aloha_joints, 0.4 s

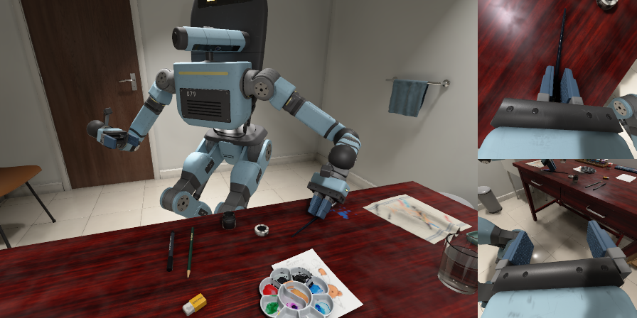R joints 22 30 -23 114 101 -64 116, 508 -117 874, 2 98 -19, 98 1 20, 94. L joints -18 56 25 103 -107 62 -22, 495 635 771, 61 -20 -77, -31 -95 0, 16. Torso joints 155. Camera 1134 741 1163, -82 -45 -35, -48 88 -1
[-0.322, 0.973, 0.435, 1.806, -1.861, 1.087, -0.392, 0.17, 0.375, 0.519, -0.409, 1.982, 1.756, -1.120, 2.032, 1.00, 0.155]

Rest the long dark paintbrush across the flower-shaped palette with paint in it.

[-0.323, 0.977, 0.441, 1.810, -1.859, 1.092, -0.388, 0.00, 0.375, 0.519, -0.409, 1.982, 1.757, -1.120, 2.032, 1.00, 0.155]
